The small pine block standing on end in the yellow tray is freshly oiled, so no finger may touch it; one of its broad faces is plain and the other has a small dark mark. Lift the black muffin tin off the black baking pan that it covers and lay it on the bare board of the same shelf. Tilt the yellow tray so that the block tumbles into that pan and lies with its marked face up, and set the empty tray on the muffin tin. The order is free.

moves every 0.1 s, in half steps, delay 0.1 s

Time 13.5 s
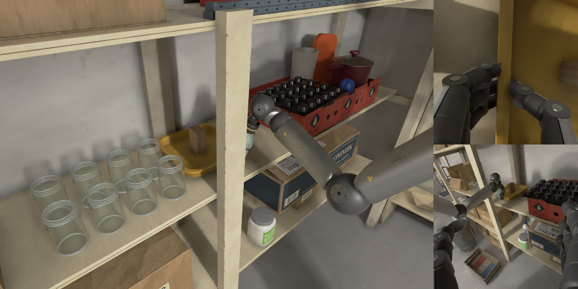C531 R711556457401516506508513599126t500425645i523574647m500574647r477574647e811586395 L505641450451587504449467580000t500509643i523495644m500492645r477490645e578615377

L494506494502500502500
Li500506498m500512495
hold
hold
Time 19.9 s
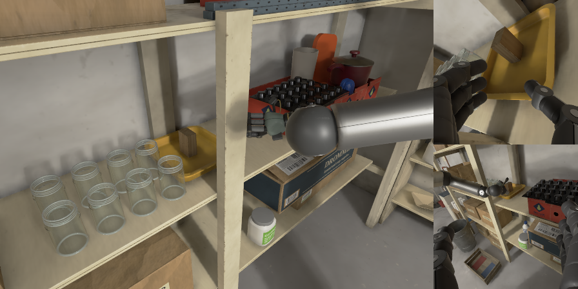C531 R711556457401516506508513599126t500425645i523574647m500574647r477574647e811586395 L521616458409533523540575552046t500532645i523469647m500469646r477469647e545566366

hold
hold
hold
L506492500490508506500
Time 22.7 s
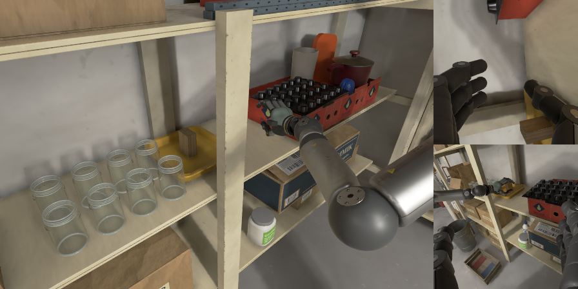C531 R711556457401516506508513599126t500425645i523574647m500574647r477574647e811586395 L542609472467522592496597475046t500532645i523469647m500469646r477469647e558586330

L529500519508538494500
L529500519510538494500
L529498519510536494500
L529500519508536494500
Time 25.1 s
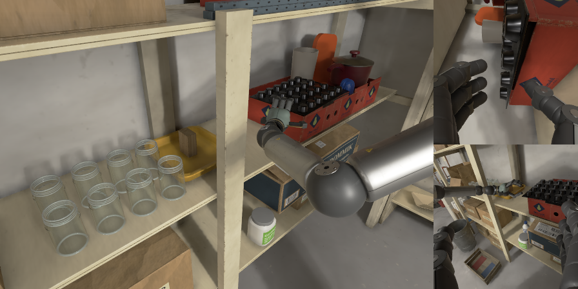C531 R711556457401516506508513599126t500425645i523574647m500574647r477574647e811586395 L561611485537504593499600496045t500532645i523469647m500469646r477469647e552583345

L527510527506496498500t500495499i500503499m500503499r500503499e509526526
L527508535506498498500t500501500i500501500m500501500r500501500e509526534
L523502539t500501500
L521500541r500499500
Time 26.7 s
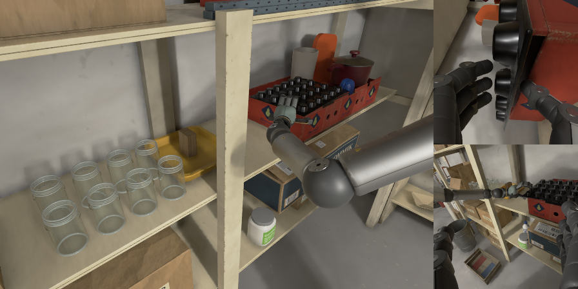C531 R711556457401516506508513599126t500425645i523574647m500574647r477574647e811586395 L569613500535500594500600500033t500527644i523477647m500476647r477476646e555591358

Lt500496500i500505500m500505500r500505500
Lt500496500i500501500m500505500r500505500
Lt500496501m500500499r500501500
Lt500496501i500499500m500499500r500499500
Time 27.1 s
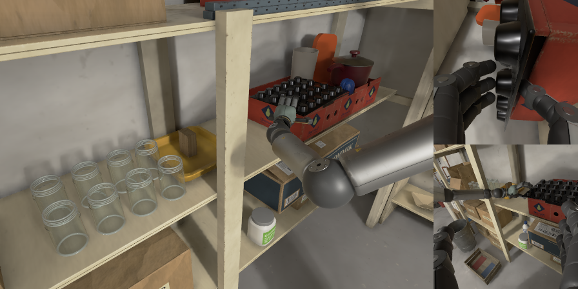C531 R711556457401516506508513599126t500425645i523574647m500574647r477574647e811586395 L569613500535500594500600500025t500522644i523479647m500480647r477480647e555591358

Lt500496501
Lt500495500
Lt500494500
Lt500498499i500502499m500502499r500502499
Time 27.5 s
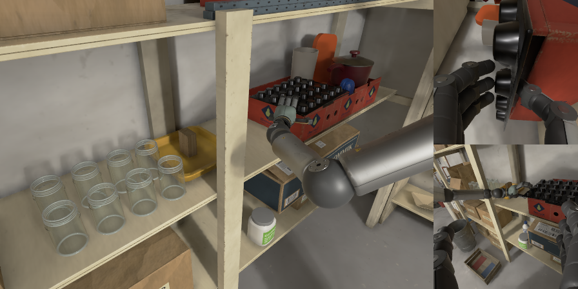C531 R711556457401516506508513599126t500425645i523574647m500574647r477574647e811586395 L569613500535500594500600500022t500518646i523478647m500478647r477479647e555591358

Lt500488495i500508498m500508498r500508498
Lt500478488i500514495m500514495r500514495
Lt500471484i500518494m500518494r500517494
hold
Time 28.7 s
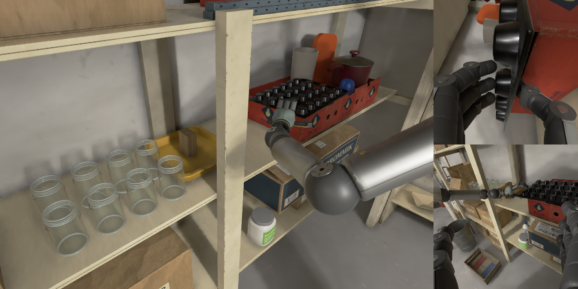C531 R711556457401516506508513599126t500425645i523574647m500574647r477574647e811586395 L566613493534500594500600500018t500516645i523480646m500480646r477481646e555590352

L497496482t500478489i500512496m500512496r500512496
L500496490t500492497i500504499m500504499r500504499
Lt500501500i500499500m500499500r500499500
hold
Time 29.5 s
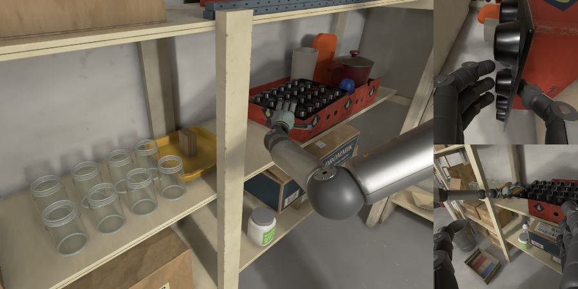C531 R711556457401516506508513599126t500425645i523574647m500574647r477574647e811586395 L565613490534500594500600500023t500519645i523478647m500478647r477479646e554589348

Lt500511500r500494500
Lt500508500i500497500m500497500r500496500
Lt500504500r500499500
Lt500501500
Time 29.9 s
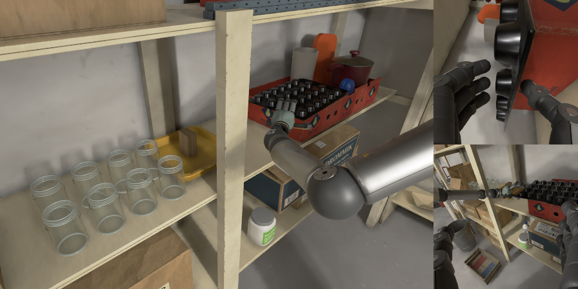C531 R711556457401516506508513599126t500425645i523574647m500574647r477574647e811586395 L565613490534500594500600500038t500528645i523473647m500473647r477473646e554589348

Lr500501500
L502498504500502500500
L504498510500508500500
L505498522500514500500
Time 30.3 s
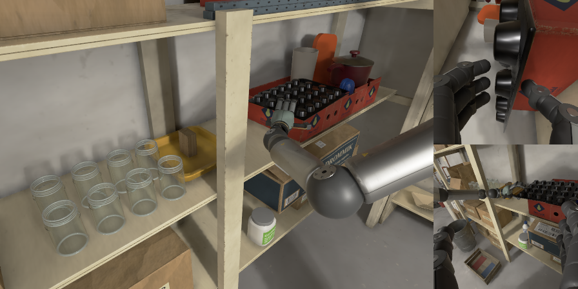C531 R711556457401516506508513599126t500425645i523574647m500574647r477574647e811586395 L565613491535500594500600500038t500528645i523473647m500473647r477473646e554589349

L505498530500520500500
L505498534500522502500
L505498532500522502500
L505498524500516500500
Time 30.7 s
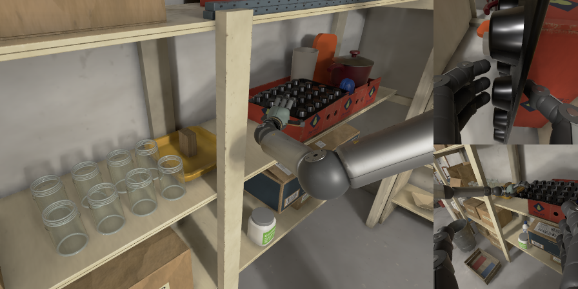C531 R711556457401516506508513599126t500425645i523574647m500574647r477574647e811586395 L566613498548500587500600500038t500528645i523473647m500473647r477474646e553587360

L504496514500510500500
L504498504500506500500
L502496498
hold
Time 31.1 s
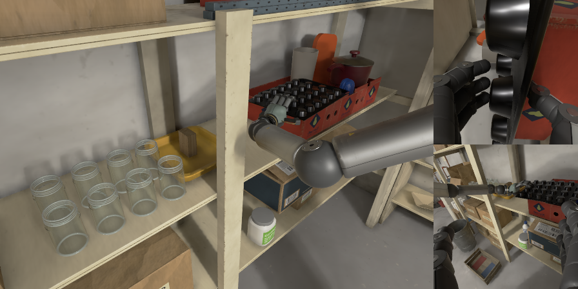C531 R711556457401516506508513599126t500425645i523574647m500574647r477574647e811586395 L566613501555500584500600500038t500528645i523473647m500473647r477474646e553586367

Lt500498500i500502500m500502500r500501500
Lt500495500i500505500m500505500r500505500
Lt500495500i500505500m500505500
Lt500495500i500505500m500505500r500505500
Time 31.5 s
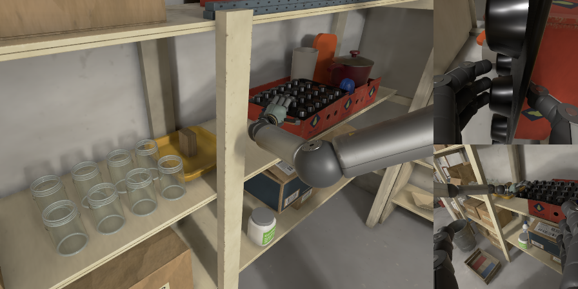C531 R711556457401516506508513599126t500425645i523574647m500574647r477574647e811586395 L566613501555500584500600500033t500526645i523476647m500476647r477476646e553586368

Lt500495500i500505500m500505500r500505500
Lt500495500i500506500m500506500r500505500
Lt500495500i500501500m500501500r500499500
Lt500495500r500499500
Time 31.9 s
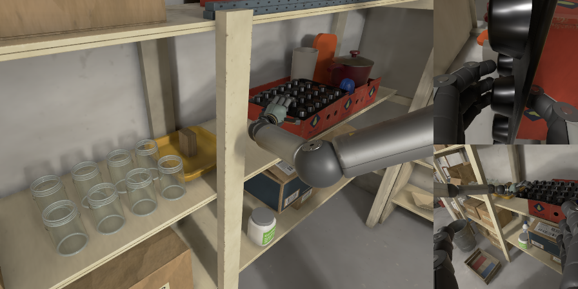C531 R711556457401516506508513599126t500425645i523574647m500574647r477574647e811586395 L566613501555500584500600500023t500520645i523480647m500480647r477480647e553586368

Lt500499500i500502499m500502499r500501500
Lt500490496i500509497m500510497r500508498
Lt500480491i500516495m500516495r500514496
Lt500472485i500519493m500519493r500518494
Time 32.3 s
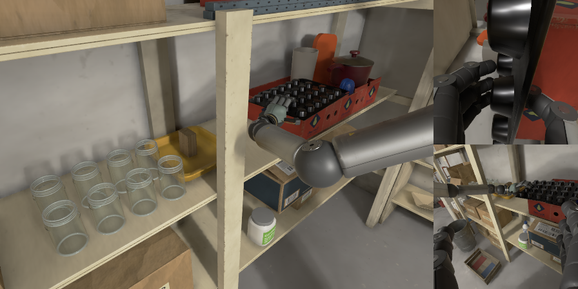C531 R711556457401516506508513599126t500425645i523574647m500574647r477574647e811586395 L566613501555500584500600500020t500518645i523480647m500480647r477480647e553586368

Lr500516494
Lm500518493r500516494
hold
hold
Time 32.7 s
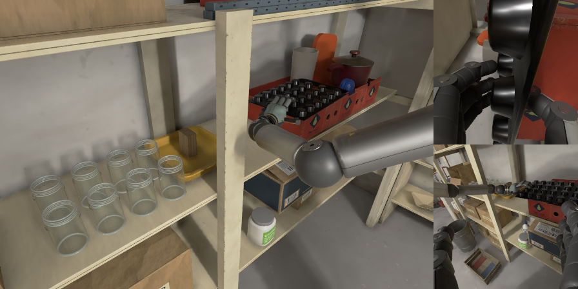C531 R711556457401516506508513599126t500425645i523574647m500574647r477574647e811586395 L566613501555499584500600500018t500517644i523481647m500481647r477481646e553586368

L500496494502500498500
L500492494506500496500
L498486492514500492500
L496476490520500489500
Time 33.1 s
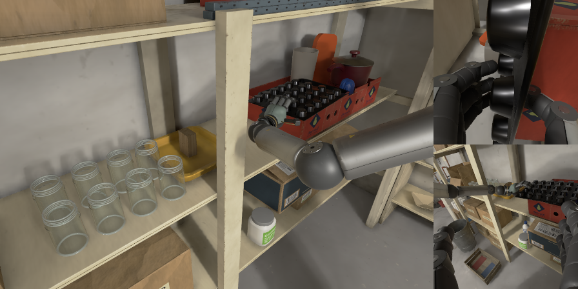C531 R711556457401516506508513599126t500425645i523574647m500574647r477574647e811586395 L566613500555496584503600503018t500517644i523482647m500482647r477482647e553587367

L496470488522500487500
L498470488525500485500
L498470490525500485500t500475487i500520492m500520492r500519492
L500472488525500485500t500477489m500522491
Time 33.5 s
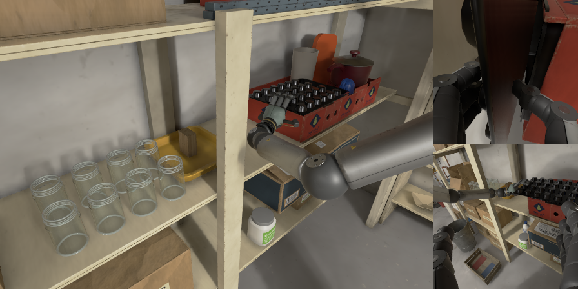C531 R711556457401516506508513599126t500425645i523574647m500574647r477574647e811586395 L565608499553478582512597519017t500514642i523479648m500479648r477479648e557594367

L507476478525494485500
L517482465520486487500t500480492i500523490r500522491
L530486443514478492500
L539488425510470496500e528528399
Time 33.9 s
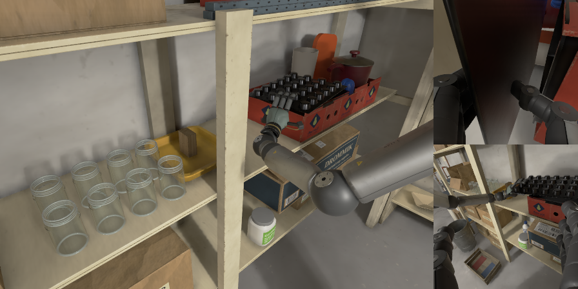C531 R711556457401516506508513599126t500425645i523574647m500574647r477574647e811586395 L567604494545463581518593532017t500513641i523479648m500479648r477479648e563602363

L545492416506464496500e534524389
L547492416506464496500e548524394
L549492418506464498500e559526402
L551494420506464498500e565524410
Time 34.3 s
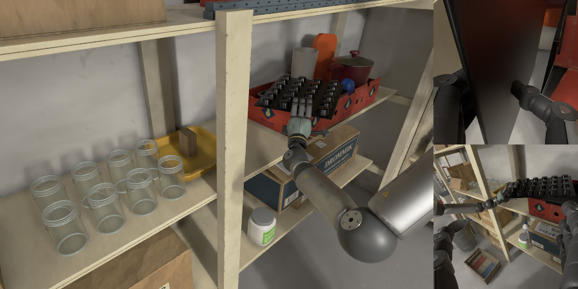C531 R711556457401516506508513599126t500425645i523574647m500574647r477574647e811586395 L575603476522462590509593537017t500514641i523479648m500479648r477479648e569606339

L551496418506464498500e573522414
L549494418506464498500t500481493m500524489r500522490e581520423
L547496422506464500500e586520435
L543498425506462500500e590522443
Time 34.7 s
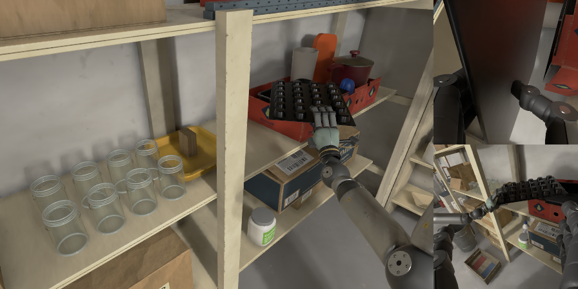C531 R711556457401516506508513599126t500425645i523574647m500574647r477574647e811586395 L585603459496463593499593537017t500514641i523479648m500479648r477479648e584609319

L530500439506464500500e589524461
L520504451506464500500
L513508460506464500500
L511510464506464500500
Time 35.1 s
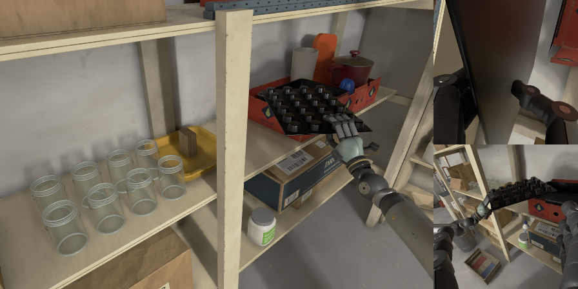C531 R711556457401516506508513599126t500425645i523574647m500574647r477574647e811586395 L590604447471463588488593536017t500514642i523479648m500479648r477479648e603613309

L509508464504464500500
L507508464504464500500t500482494i500524490r500522490
L507510462506462502500
L507510464504462502500
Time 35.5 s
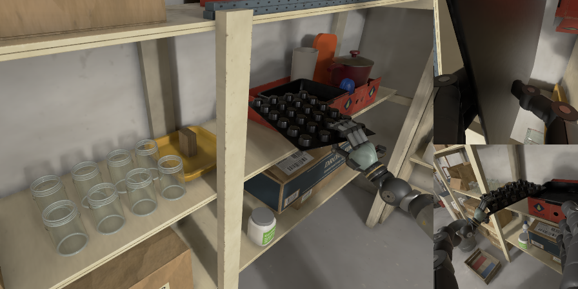C531 R711556457401516506508513599126t500425645i523574647m500574647r477574647e811586395 L591607439448463577480593531017t500514642i523479648m500479648r477479648e622617308

L507508466504466502500
L507508468504468502500e551514528
L505506476504474502500e525516527
L503502484504484502500e511514522
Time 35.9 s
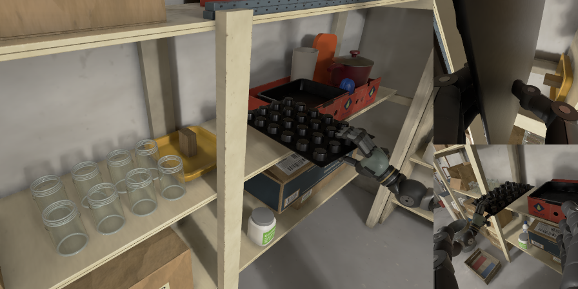C531 R712556457401516506508513599126t500425645i523574647m500574647r477574647e811586395 L593609432430463561473593525018t500515642i523480648m500480648r477479648e638620312

L500500492504492504500
L498498496
hold
L498496498504500506500
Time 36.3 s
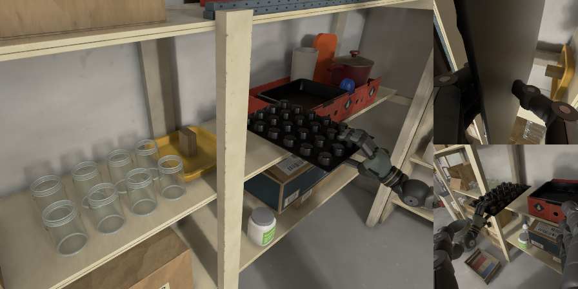C531 R711556457401516506508513599126t500425645i523574647m500574647r477574647e811586395 L593610430427463557471593523018t500515642i523480648m500480648r477479648e640621315

hold
Lt500482495i500523489r500522490
hold
hold
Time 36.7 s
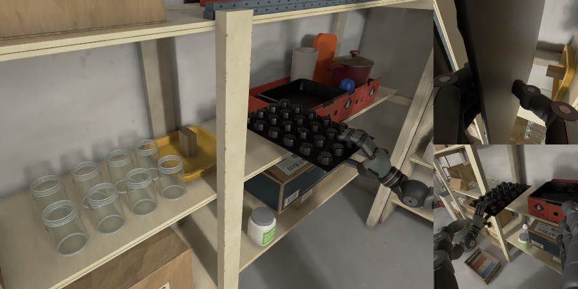C531 R711556457401516506508513599126t500425645i523574647m500574647r477574647e811586395 L593610431427462557470592524018t500515642i523480648m500480648r477480648e640621315

L496496498
L494496496504500506500t500480493
hold
Lt500478492i500520491m500521490r500520491
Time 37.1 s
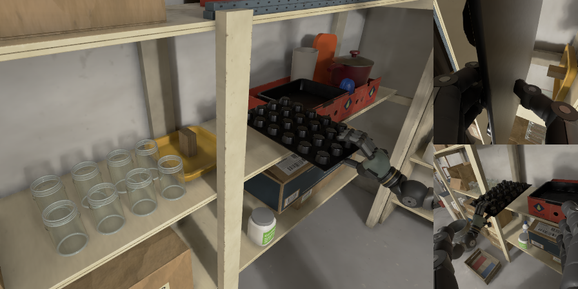C531 R711556457401516506508513599126t500425645i523574647m500574647r477574647e811586395 L592610430428461557469592524018t500517644i523481647m500481647r477481647e639621315

hold
hold
L502510496502500502500e490502504
L508526492502500500500e484504505
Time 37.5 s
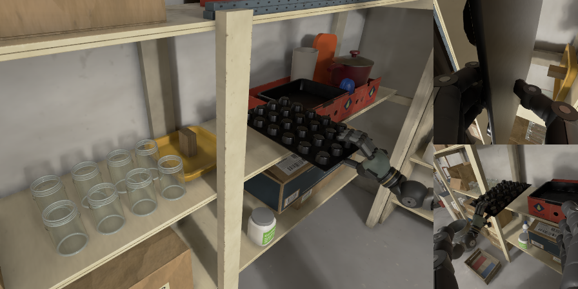C531 R711556457401516506508513599126t500425645i523574647m500574647r477574647e811586395 L593610430428461557469592524018t500517644i523481647m500481647r477481647e639621315

L514550488500500498500e500502504
L521568485498500496500e508504506
L522576487496498496500e504508510
L522572491496498494500e501510518
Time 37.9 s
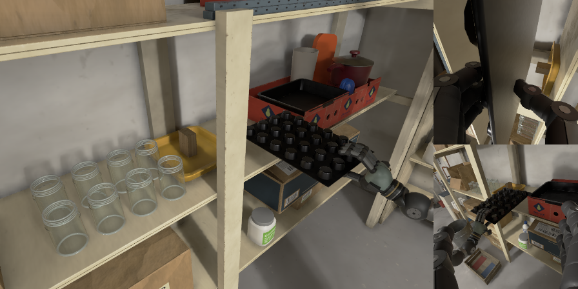C531 R711556457401516506508513599126t500425645i523574647m500574647r477574647e811586395 L596623428426466558473594521018t500517644i523481647m500481647r477481647e639621315

L516564499496500494500e505510518
L508558504496500494500e503510520
L502548510496500494500e499510520
L496536514496500494500e499508516
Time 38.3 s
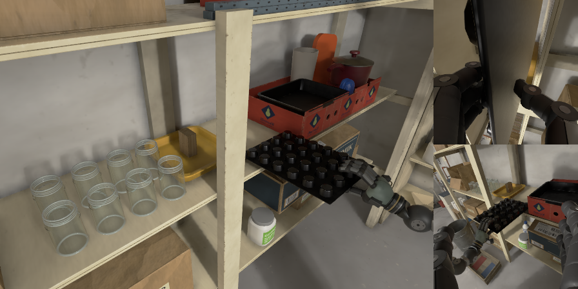C531 R712556457401516506508513599126t500425645i523574647m500574647r477574647e811586395 L600638428424474560480597516018t500517644i523481647m500481647r477481647e640623318

L487524518496500496500
L481514521498500498500e505508516
L475506525e501508518
L473504527502500500500e493510524
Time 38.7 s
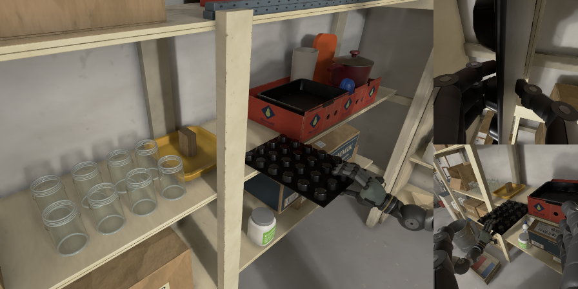C531 R711556457401516506508513599126t500425645i523574647m500574647r477574647e811586395 L597643433423480561484598512018t500518645i523483647m500483647r477482646e640625322

L471502529e487512528
L465502529e483514529
L455500536t500471485i500516494m500516494r500515495e477516533
L446502544e475516537
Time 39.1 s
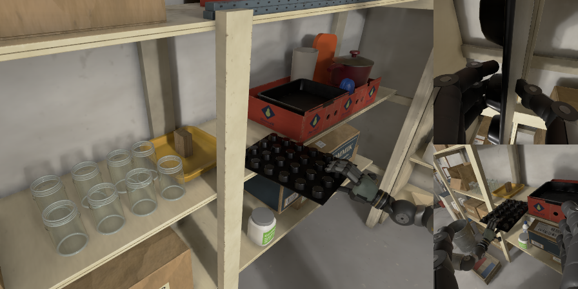C531 R713556456401515506508513599126t500425645i523574647m500574647r477574647e811586395 L594644439423480561484598512018t500519645i523483647m500483646r477483646e639627327

L440504548e472516543
R494498498 L440504550e472516543
L440502548e472514543
L444500546e472512543
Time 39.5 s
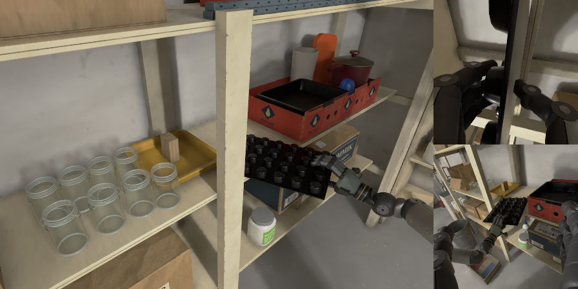C531 R712556457401516506508513599126t500425645i523574647m500574647r477574647e811586396 L584645449423480560484598512018t500517643i523481648m500481647r477481646e636631336

R498498496 L450502544502500500500e472508543
L456502543
R498498498 L461502537
L467504529502502502500
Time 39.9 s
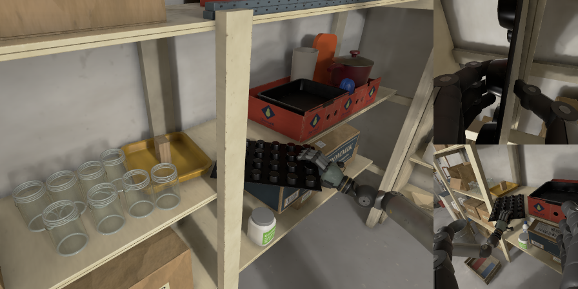C531 R712556457401516506508513599126t500425645i523574647m500574647r477574647e811586395 L575646459422479559483598513018t500517643i523481648m500481647r477481646e631633346

L473504519
L480506511498502498500t500480491i500514495m500514496r500513496
L486506506t500493498i500505499m500505499r500505499
Lt500501500i500500499m500501500r500501500
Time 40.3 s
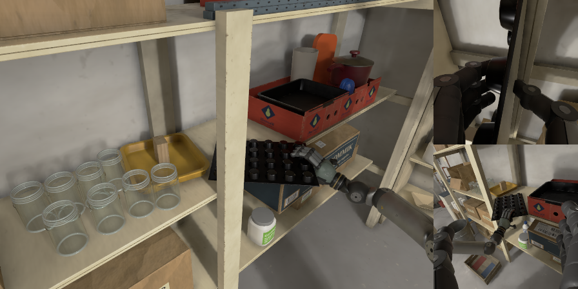C531 R712556457401516506508513599126t500425645i523574647m500574647r477574647e811586395 L572646463422479559483598513018t500516643i523481648m500480647r477480647e629634351

Li500500499m500500499r500500499
Lt500501500i500500499m500500499r500500499
Lt500501500m500500499
R498498496 L498504496t500503500i500498500m500498500r500498500
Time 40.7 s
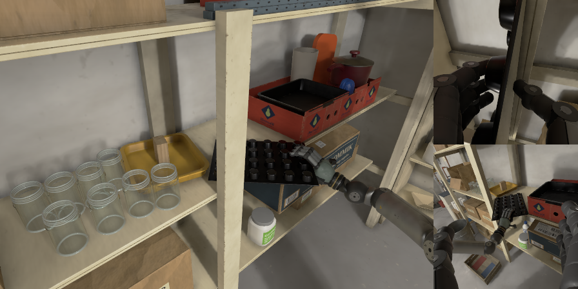C531 R711556457401516506508513599126t500425645i523574647m500574647r477574647e811586395 L571646463423479560483598513023t500518643i523478648m500478647r477478646e629634351

Lt500509500i500493499m500495499r500495500
Lt500510501i500491498m500493499r500492500
Li500495499r500492500
Lt500505501m500498500r500494500
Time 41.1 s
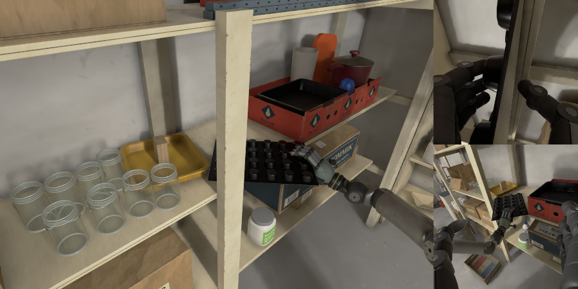C531 R711556457401516506508513599126t500425645i523574647m500574647r477574647e811586395 L571647463423479560483598512035t500525644i523472647m500473646r477472647e629634351

Li500501500r500498500
Lr500501500
Lr500503500
Lt500501500
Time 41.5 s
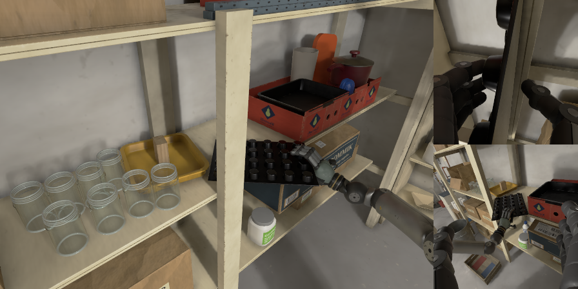C531 R711556457401516506508513599126t500425645i523574647m500574647r477574647e811586395 L571647463423479560483598512040t500529645i523471647m500472646r477469647e629634351

hold
hold
hold
hold
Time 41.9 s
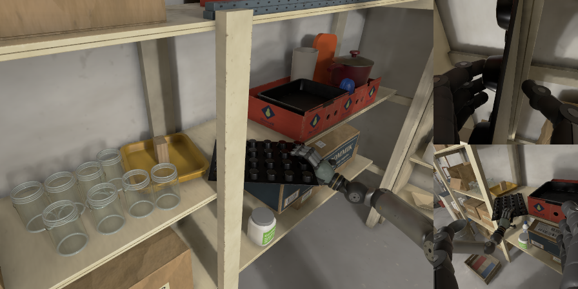C531 R711556457401516506508513599126t500425645i523574647m500574647r477574647e811586395 L571647463423479560483598512040t500529645i523471647m500472646r477471647e629634351

L500500498
hold
hold
hold
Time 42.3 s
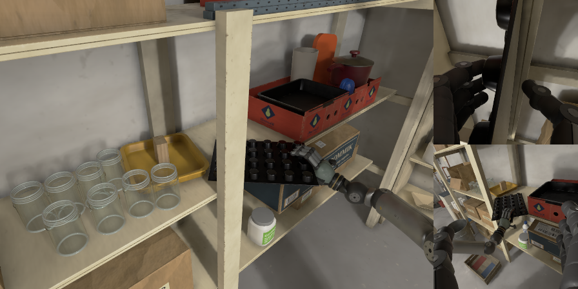C531 R711556457401516506508513599126t500425645i523574647m500574647r477574647e811586395 L571647463423479560483598512040t500529645i523471647m500472646r477471647e629634351

L498500490500498498500t500501500r500499500
L499500480498496496500
L499498464496494494500
L498496454494492492500
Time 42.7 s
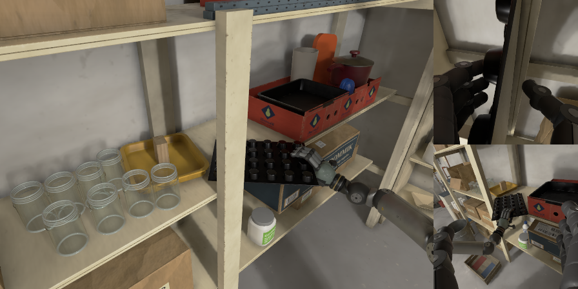C531 R711556457401516506508513599126t500425645i523574647m500574647r477574647e811586395 L571647460421482559485598511041t500530645i523471647m500472646r477470647e629633349

L498498446494490490500r500501500
L498498444494488490500
L498498448494490490500
L496498450494490490500r500501500
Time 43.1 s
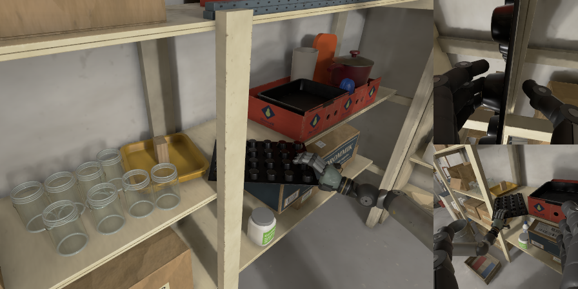C531 R711556457401516506508513599126t500425645i523574647m500574647r477574647e811586395 L571647449416490553492600505041t500530645i523471647m500472646r477471647e633632341

L495500460494492492500
L497500474496494496500
L498498488
hold
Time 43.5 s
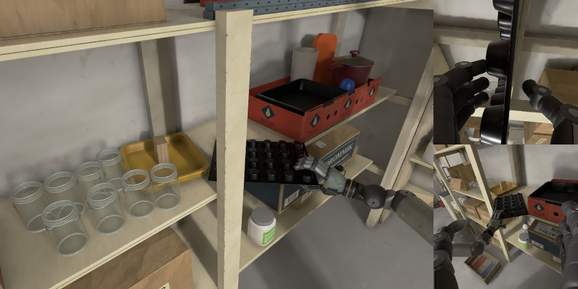C531 R712556457401516506508513599126t500425645i523574647m500574647r477574647e811586395 L570647442413496549497600501041t500530645i523471647m500472646r477471647e635631335

hold
Lt500499500i500502500m500501500r500502500
Lt500496500i500505500m500505500r500505500
Li500505500r500505500
